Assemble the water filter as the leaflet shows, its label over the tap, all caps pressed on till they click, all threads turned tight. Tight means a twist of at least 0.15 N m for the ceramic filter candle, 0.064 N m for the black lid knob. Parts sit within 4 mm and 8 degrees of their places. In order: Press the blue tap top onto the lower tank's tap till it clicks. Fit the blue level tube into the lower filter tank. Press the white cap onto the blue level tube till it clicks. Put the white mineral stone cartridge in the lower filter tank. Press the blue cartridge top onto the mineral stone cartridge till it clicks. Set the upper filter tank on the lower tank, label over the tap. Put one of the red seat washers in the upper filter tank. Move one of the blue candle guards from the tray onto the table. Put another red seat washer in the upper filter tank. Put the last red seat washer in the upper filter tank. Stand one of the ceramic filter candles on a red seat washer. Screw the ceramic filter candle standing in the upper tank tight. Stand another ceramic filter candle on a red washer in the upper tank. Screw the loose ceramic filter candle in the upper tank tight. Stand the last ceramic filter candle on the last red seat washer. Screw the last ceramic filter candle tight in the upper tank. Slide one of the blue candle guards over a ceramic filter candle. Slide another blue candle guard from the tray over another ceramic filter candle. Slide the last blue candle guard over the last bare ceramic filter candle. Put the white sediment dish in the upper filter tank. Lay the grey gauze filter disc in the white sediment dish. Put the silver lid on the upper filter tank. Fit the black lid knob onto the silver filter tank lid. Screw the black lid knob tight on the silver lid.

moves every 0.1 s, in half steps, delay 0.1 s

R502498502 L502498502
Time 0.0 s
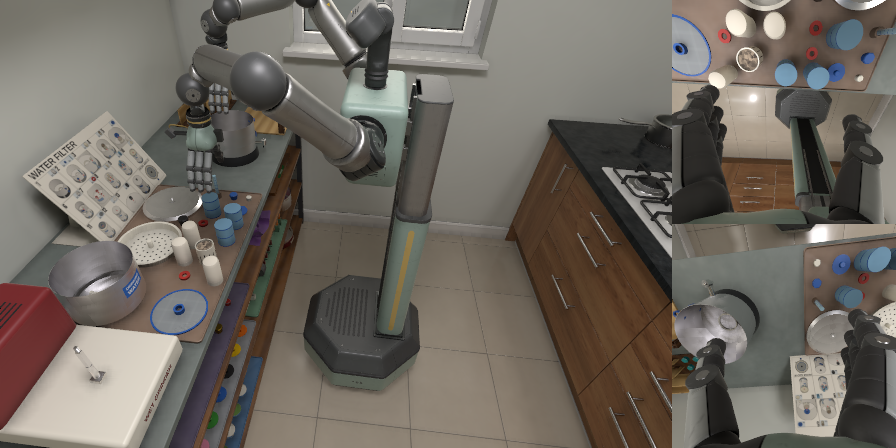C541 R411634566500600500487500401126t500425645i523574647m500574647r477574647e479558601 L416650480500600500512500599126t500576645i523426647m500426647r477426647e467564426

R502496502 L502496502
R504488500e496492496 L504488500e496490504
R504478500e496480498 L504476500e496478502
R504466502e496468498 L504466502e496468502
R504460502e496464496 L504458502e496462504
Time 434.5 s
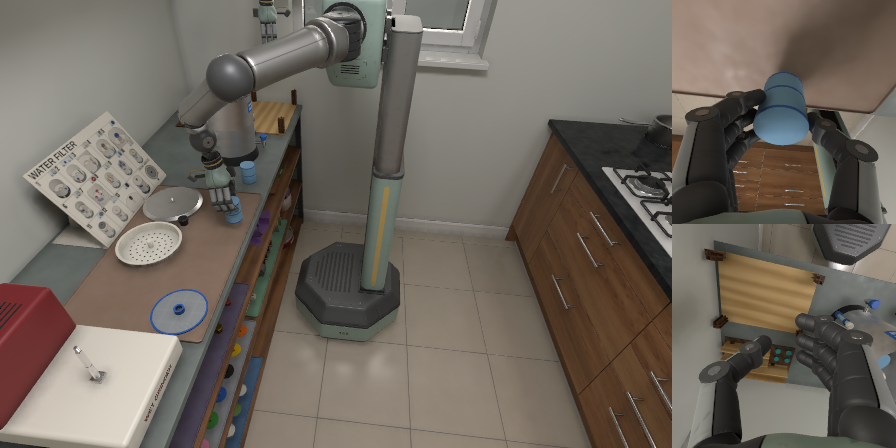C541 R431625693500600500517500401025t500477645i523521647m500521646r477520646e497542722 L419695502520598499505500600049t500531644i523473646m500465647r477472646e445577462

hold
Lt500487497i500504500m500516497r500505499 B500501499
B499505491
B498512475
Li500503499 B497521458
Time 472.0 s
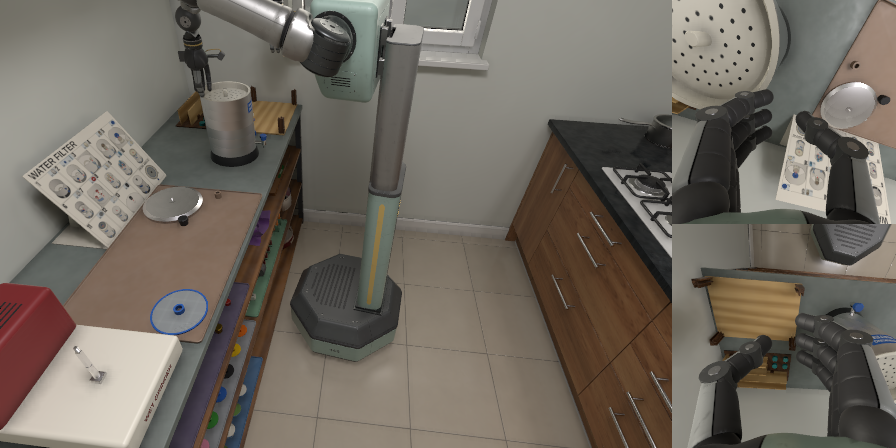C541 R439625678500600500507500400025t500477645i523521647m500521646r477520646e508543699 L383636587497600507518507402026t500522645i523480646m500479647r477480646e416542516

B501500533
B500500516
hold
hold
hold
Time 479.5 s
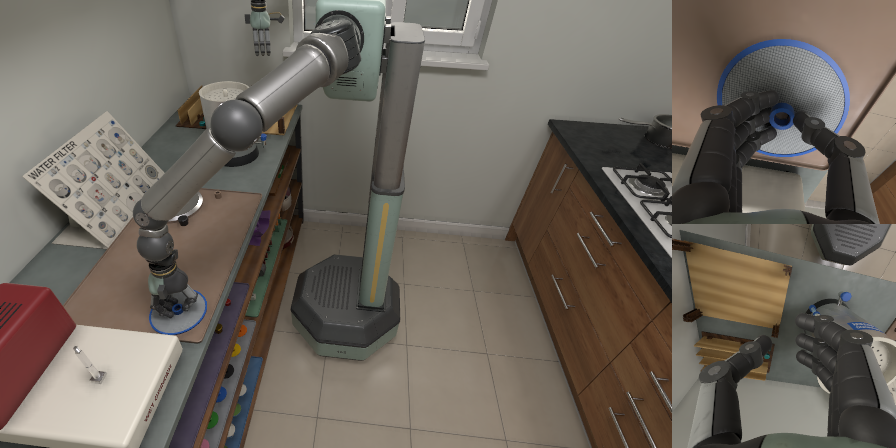C541 R427625668500600500517500402025t500477645i523521647m500521646r477520646e493542697 L399713411497600500600503506022t500519645i523486645m500479647r477486645e453588429

L504470501
L504464501
L502466501
L502478501
Li500501500m500512497r500501500
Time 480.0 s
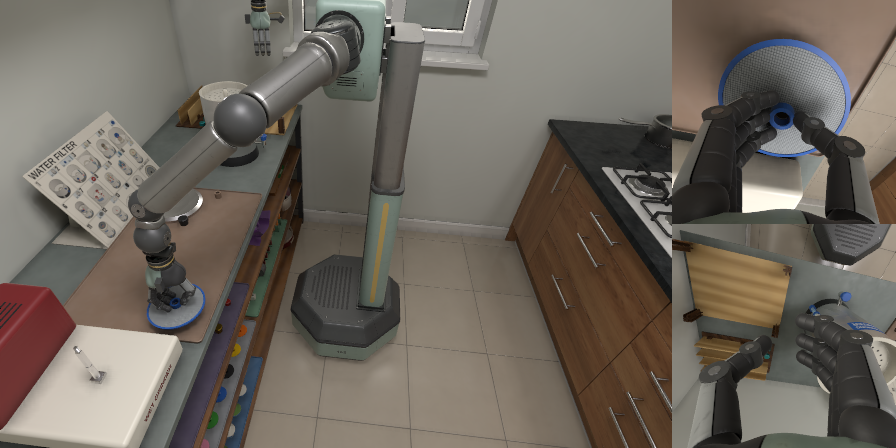C541 R427625668500600501517501402025t500477645i523521647m500521646r477520646e493542697 L399706411497600500600503506022t500518645i523486645m500479648r477486645e456584427

hold
hold
B500500499
B500500491
B499499475
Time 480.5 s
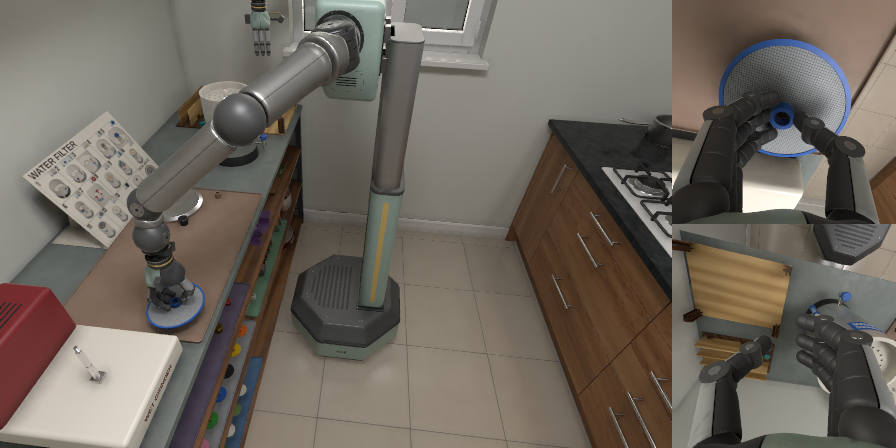C541 R428625668500600501517501401025t500477645i523521647m500521646r477520646e493542697 L398706411498600500600502505022t500518645i523487645m500479648r477487645e456584426

Lt500492498m500513496 B498498458
B497498445
B497498437
B497498435
Lt500493498m500511497 B497498439
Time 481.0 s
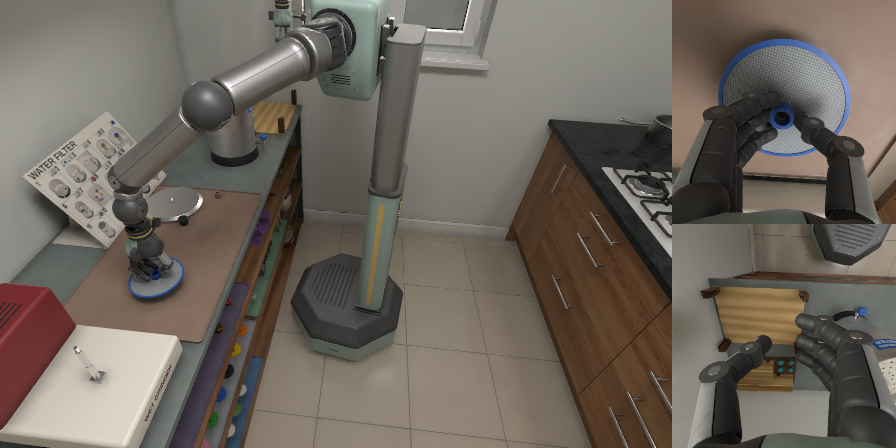C541 R452625686500600500498500400025t500477645i523521647m500521646r477520646e518542701 L375706439498600501599503486022t500518645i523487645m500479648r477487645e437584440

Lt500494498i500499500 B498499450
Lt500495498m500510497r500499500 B498499464
B499499480
Lt500496498i500499500
L502498498t500495498m500512496
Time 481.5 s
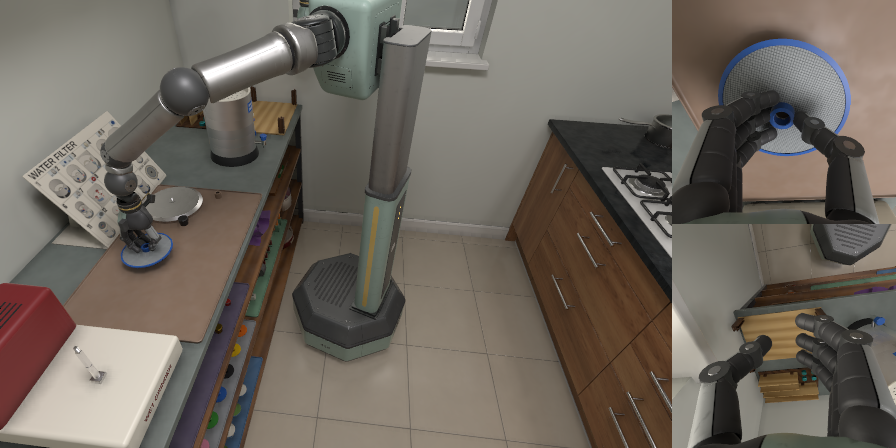C541 R472625695500600500484500401025t500477645i523521647m500521646r477520646e544542700 L361706462498600501596502473023t500519645i523486645m500479648r477486645e420584457

Lt500493498i500501500r500501500
Lt500491497m500513496
Lr500502500
hold
hold
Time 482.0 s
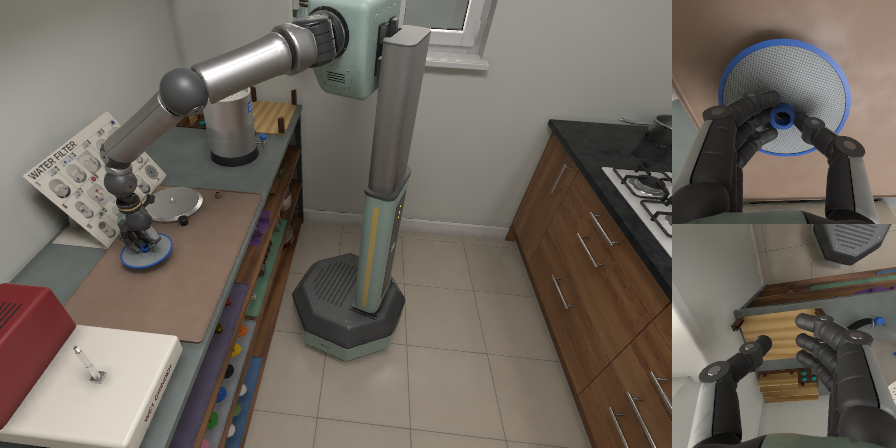C541 R471625695500600500484501401025t500477645i523521647m500521646r477520646e543542700 L361706461498600501596502473022t500519645i523487645m500479648r477487645e420584457

hold
L504490510500502500500
L507480526500506500500t500492498m500512497r500499500
L512462548500512500500
L519446569500516500500
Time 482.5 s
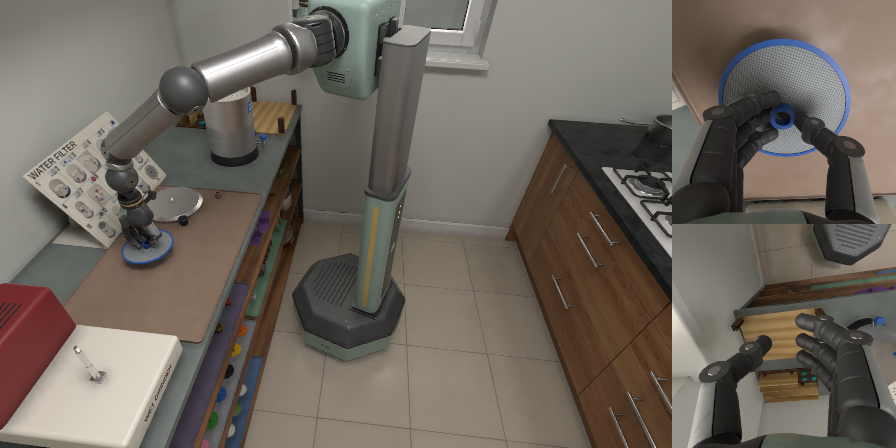C541 R471625695500600500484501401025t500477645i523521647m500521646r477520646e543542700 L362703465498600501595502470022t500519645i523487645m500479648r477487645e421582456

L521434587500520500500t500494498i500499500m500511497r500499500
L524428597500522500500t500496498m500510496r500499500
L524424603500524500500t500497499i500498501m500509497r500498501
L524424599500524498500e485470515
L524424601500522498500t500494498m500510497e477472523
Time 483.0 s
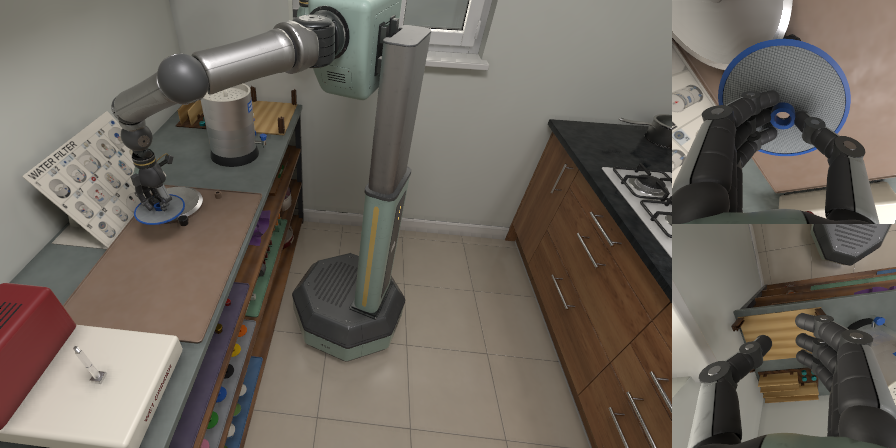C541 R472625695500600500484500401025t500477645i523521647m500521646r477520646e543542700 L367684491497600502587503451023t500520645i523486646m500480648r477486646e423575453

L524424601500522498500t500492497i500501499m500511496r500501499e475474529
L524426599500524500500e473474535
L524424599500524500500m500511497e469468541
L524422603500524498500t500491498i500501500m500512497r500501500
L524424603500522498500t500491497m500512496e464456559
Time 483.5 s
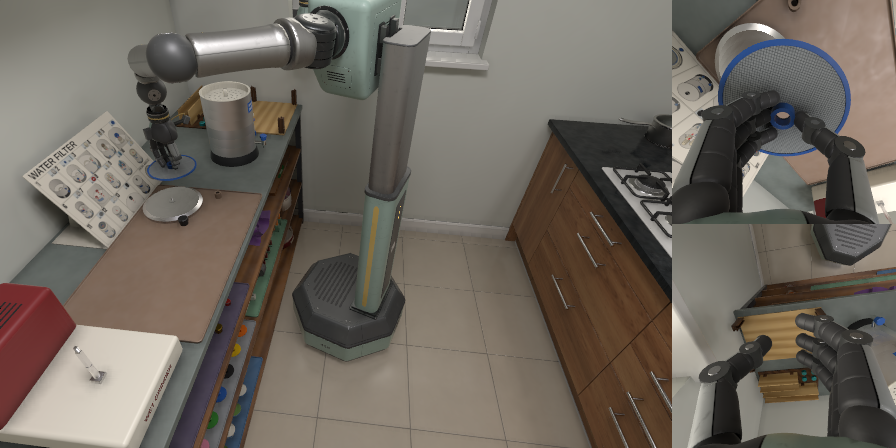C541 R471624695500600500484501401025t500477645i523521647m500521646r477520646e543542700 L373663519498600502574503433022t500519645i523487645m500480647r477487645e417567460

L524426603500522500500i500501500m500513496r500501500e467436571
L524422603500524500500m500511496e471432575
L524426599500524498500t500493498m500511497e477432579
L524430601500524498500t500494498i500499500r500499500e481436585
L524438601500522500500t500495499m500510497e485448587
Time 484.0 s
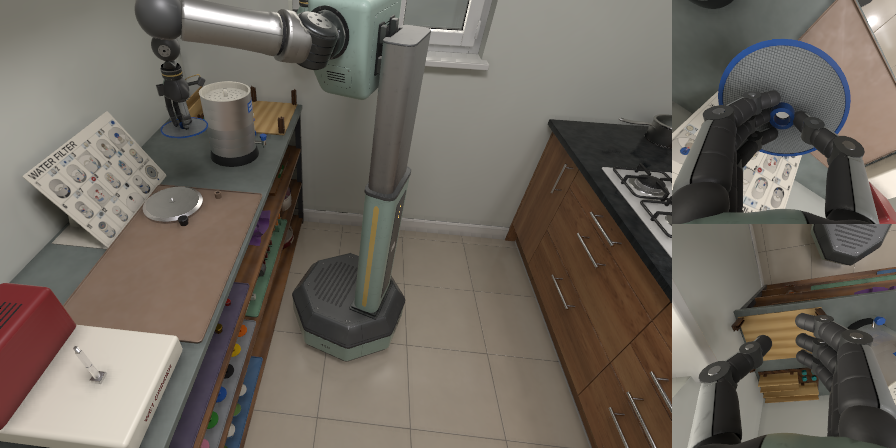C541 R472625695500600500484500401025t500477645i523521647m500521646r477520646e543542700 L380643547499600502557502418022t500518645i523487645m500479648r477487645e409551478

L524448603502522500500e491448592
L524460601502524500500t500495499e495454596
L524470603500526500500i500499500e496470598
L524484603500524500500t500495498r500499500e496488598
L524496601502524500500t500496498m500509497e498500598
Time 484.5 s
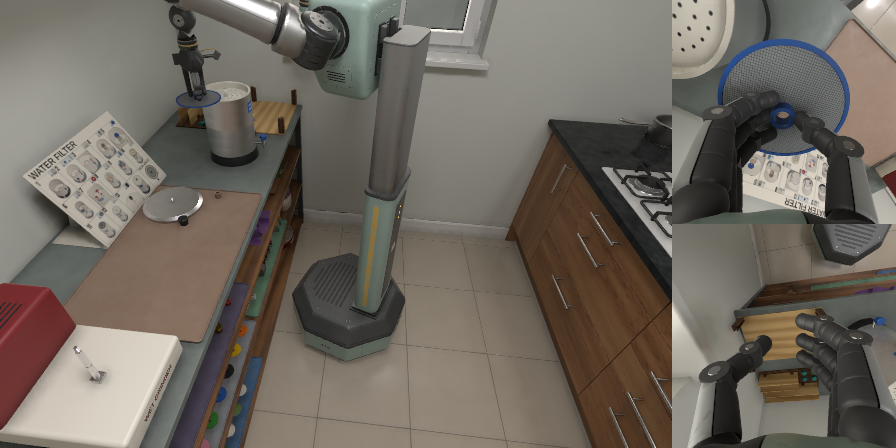C541 R472625695500600500484500401025t500477645i523521647m500521646r477520646e543542700 L386632576499600502537502407023t500519646i523486645m500479648r477486645e407538503

L524508601502524500500r500499501e502506600
L524514601502524500500t500495498m500511496e508510604
L524518603502524500500t500491497i500501500m500512496r500501500e514514608
L524520601500524500500t500490497i500502500r500503499
L521516589500522500500
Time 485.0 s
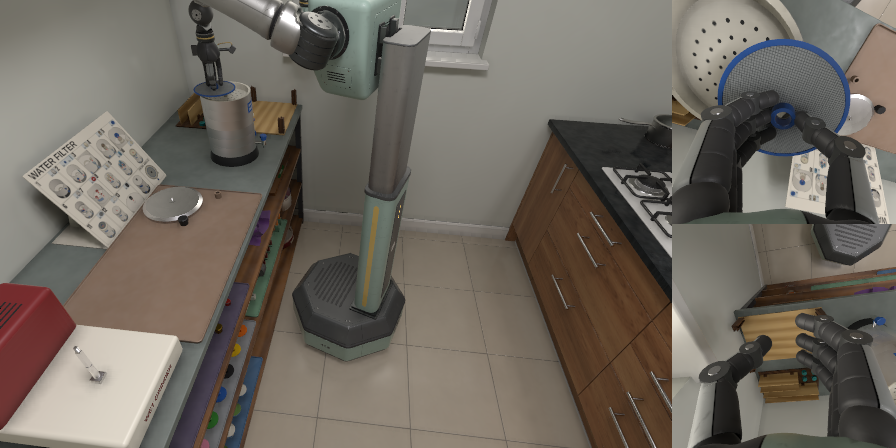C541 R472625695500600500484500401025t500477645i523521647m500521646r477520646e543542700 L392636605500600502515502401022t500520645i523486645m500480647r477486646e408539531

L519514577502518500500
L512508552502512502500m500511497
L507504528502508502500t500492498r500499500
L504500510t500493498i500499500m500510497
Lt500495498
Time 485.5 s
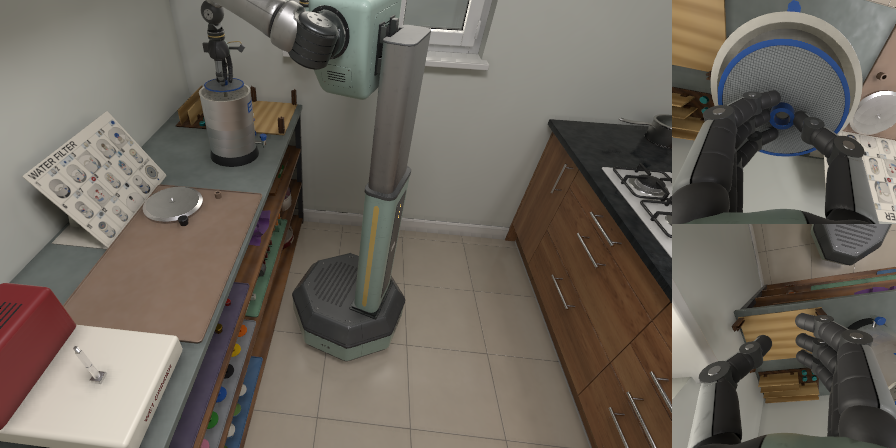C541 R472625696500600500484500401025t500477645i523521647m500521646r477520646e543542700 L396639622500600502502502400022t500518645i523487645m500479648r477487645e414543549

Lt500496498i500498500m500510497r500498500
Lt500496499m500509498r500498501
Lm500511497
Lt500492497i500501500m500512496r500501500
L500498496t500491497r500502499
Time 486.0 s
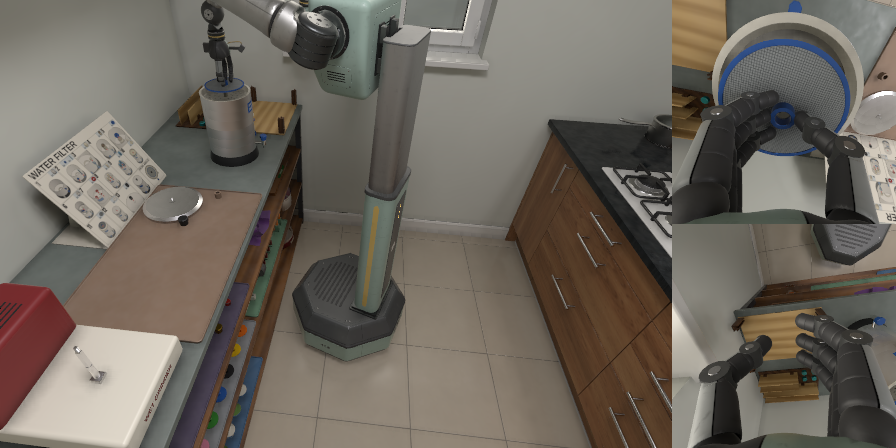C541 R472625695500600500484500401025t500477645i523521647m500521646r477520646e543542700 L396639622500600503502503400023t500520646i523486645m500480648r477485646e414543550

L500498494
hold
L502498494t500492497
Lm500511497
Lt500493498
